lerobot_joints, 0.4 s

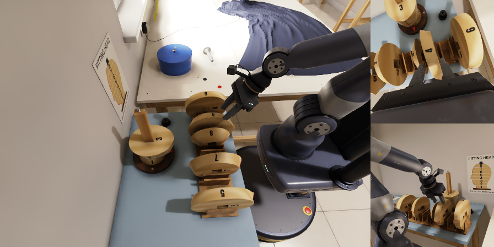R joints 19 -13 129 18 36 -30, 341 -55 145, 51 1 -86, -1 -100 -2, 41. Torso joints 371. Base. Camera 488 367 627, 0 -62 -79, -100 4 -3
{"j1.pos": 19.0, "j2.pos": -12.6, "j3.pos": 129.3, "j4.pos": 17.6, "j5.pos": 35.6, "j6.pos": -30.0, "grip.pos": 37, "t1.pos": 370.6, "forward.pos": 0.0, "left.pos": 0.0, "turn_left.pos": 0.0}

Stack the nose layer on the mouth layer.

{"j1.pos": 18.6, "j2.pos": -10.1, "j3.pos": 129.8, "j4.pos": 18.9, "j5.pos": 32.5, "j6.pos": -31.2, "grip.pos": 37, "t1.pos": 370.6, "forward.pos": 0.0, "left.pos": 0.0, "turn_left.pos": 0.0}
